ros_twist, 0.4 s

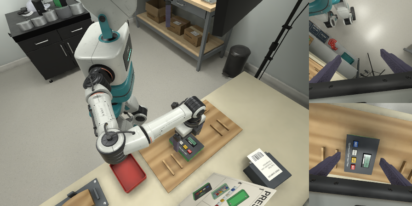R 441 -365 926, 0 -1 -100, 76 66 0, 128. L 347 271 1195, 0 0 -100, 0 100 0, 128. Base. Camera 342 -722 1662, -7 62 -78, 100 5 -5

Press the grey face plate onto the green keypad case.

right_twist: {linear: {x: 0.002, y: 0.001, z: 0.178}, angular: {x: 0.00, y: 0.00, z: 0.00}}
right_gripper: {position: 0.128}
left_twist: {linear: {x: 0.000, y: 0.000, z: 0.000}, angular: {x: 0.00, y: 0.00, z: 0.00}}
left_gripper: {position: 0.128}
cmd_vel: {linear: {x: 0.000, y: 0.000}, angular: {z: 0.000}}
